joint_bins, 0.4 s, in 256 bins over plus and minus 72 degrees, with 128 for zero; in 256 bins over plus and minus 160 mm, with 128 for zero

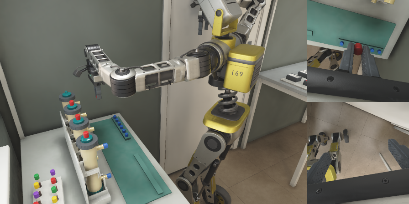R joints 9 121 25 121 -50 101 -148, 275 -318 1226, 3 -7 -100, 13 -99 7, 110. L joints 79 63 -73 90 -95 97 -91, 466 371 1014, 0 0 -100, 89 -45 0, 16. Torso joints 459. Base. Camera -291 1003 1503, 50 -72 -48, -82 -58 1

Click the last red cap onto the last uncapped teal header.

128 128 128 128 128 128 128 255 144 113 130 86 122 142 100 1 128 128 128 128
